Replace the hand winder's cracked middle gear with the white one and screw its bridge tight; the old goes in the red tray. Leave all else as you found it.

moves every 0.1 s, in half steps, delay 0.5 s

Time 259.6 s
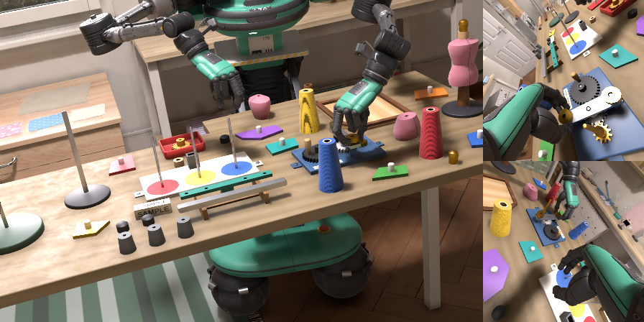C525 R475629621500600500577500436030t515524625i524569625m506569626r490540566l478539560e388595688 L545651591499600500593501537021t515470624i524435625m506435625r490457556l478458551e571595676

L498500494500480500500t500501500i500499500m500499500
L499500496502452499500t500501500i500499500m500498500e610512545
L499504498502428499500t500501500i500498500m500498500
L498508501503418501500t500501500i500498500m500497500
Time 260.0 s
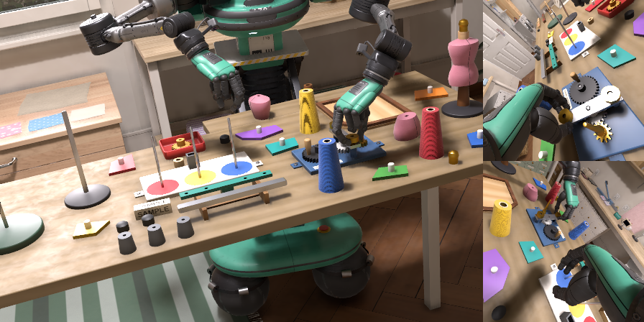C525 R475629621500600500577500436030t515524625i524569625m506569626r490540566l478539560e388595688 L545651591499600500593501537020t515470624i524435625m506435625r490457556l478458551e571595676

L496506499501418502500t500503500i500496500m500496500
L495504498501418502500
L494504496503416501500i500498500
L496506495503412501500t501502500i500501500r500501502l500500502
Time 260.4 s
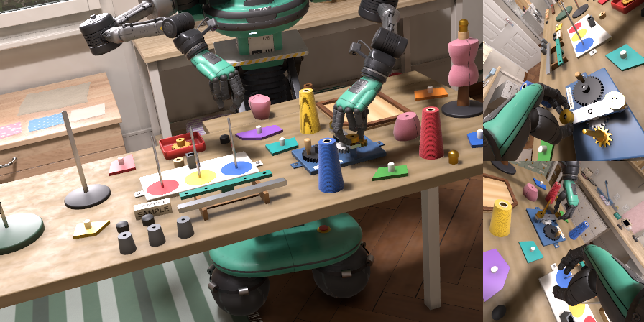C525 R475629621500600500577500436030t515524625i524569625m506569626r490540566l478539560e388595688 L545650590500600500585500553024t514473624i525433625m506434625r490457556l478458551e580596679

L495504493502406499500i499501500r500502506l501502505
L497504492502396499500r500502504l500501503
L497504491502390499500m501500500r500503504l501502505
L497504491502386499500r500502503
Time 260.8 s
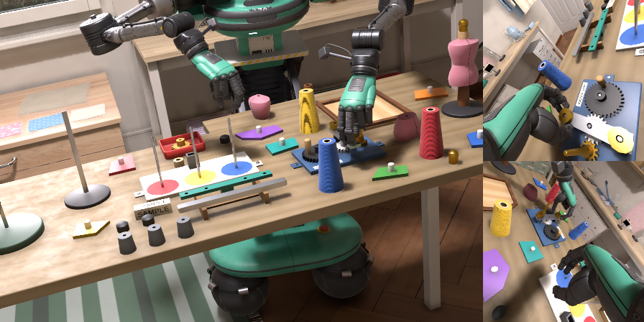C525 R475629621500600500577500436030t515524625i524569625m506569626r490540566l478539560e388595688 L545650591500600500533500594031t514475624i525429625m506429626r490457556l478458551e591594684

L495504491502390499500r500501503l501501504e422496473
L495506491504404499500r500500502l500500502e420492478
L495506487504416499500r500500502e414490485
L493508486502432499500r500500502l500500501
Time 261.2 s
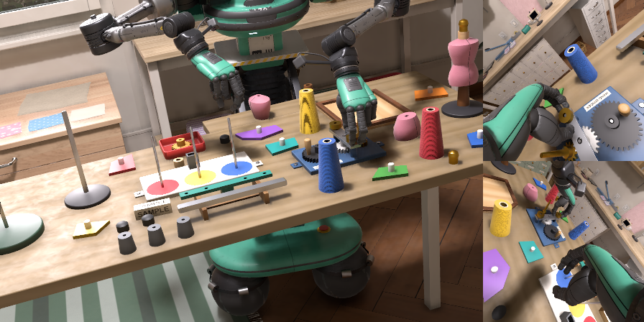C525 R475629621500600500577500436030t515524625i524569625m506569626r490540566l478539560e388595688 L545650591499600500472499596032t515477624i524430625m506429626r490459560l478460555e585594681

L491506488502462499500r500499501
Lr500499501
hold
hold
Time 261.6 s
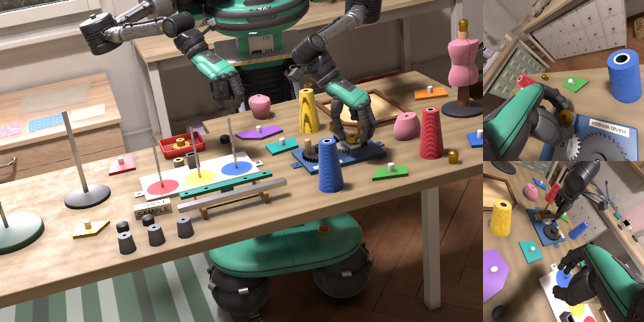C525 R475629621500600500577500436030t515524625i524569625m506569626r490540566l478539560e388595688 L545650590498600499413499549032t515477624i524430625m507429626r490461564l479461559e563594674

Lt500497500i500503500m500504500
Lt500496500i500504500m500506500
L495506485500504500500t500496500i500504500
Lt500496500i500504500
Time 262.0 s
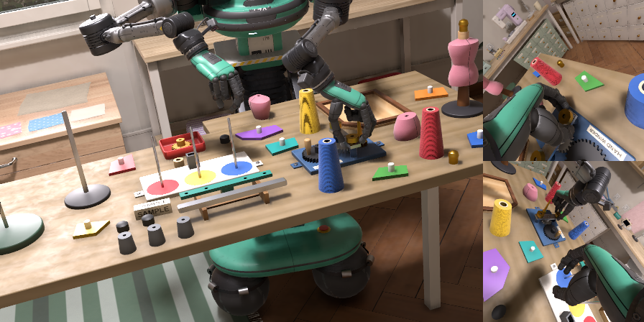C525 R474629621500600500577500436030t515524625i524569625m506569626r490540566l478539560e388595688 L544650591499600499402499519032t515477624i524430625m507429626r490460565l478461560e545592673

L495506487502506499500t500496499i500502499m500503498
L495506487502514499500t501488496i499505498m499506497r500500497l500500498
L497504491500542500500t501480494i499508498m499510496l501500497
L498502494500572500500t501481494i499509498r500500497
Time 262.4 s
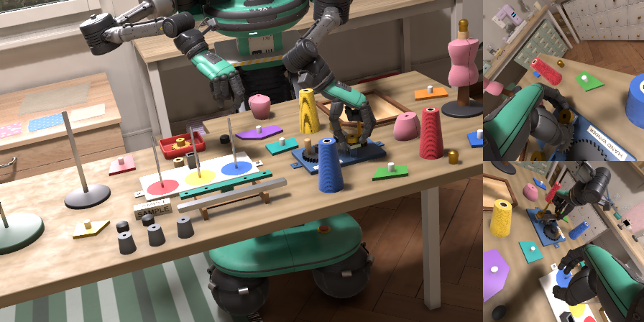C525 R475629621500600500577500436030t515524625i524569625m506569626r490540566l478539560e388595688 L545650591499600499402499519027t515475624i524432625m507432626r490460566l478461560e545592673

L501502496500592500500t502479493i499511497m500511496r500500497l501499497e669502532
L499502496500606500500t502476491i498512496m500512495r500500497
L499502498498612501500t502473490i498513496m500512495r500500497l500500498
L499500498499614503500r500500497l500500498e622494555
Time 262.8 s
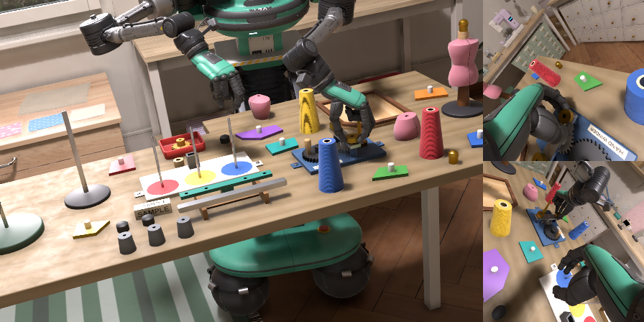C525 R475629621500600500577500436030t515524625i524569625m506569626r490540566l478539560e388595688 L545650591499600500403499526023t516472624i524434625m506435625r490460565l478461559e549593673

L499500496499608503500l500500498
L497500497498598501500t502476491r500499498l500499498e572488540
L497500497498590501500t501480493i498512496m500510496r499499498l500499498
L497500497498586501500t501483494i499511496m500510496
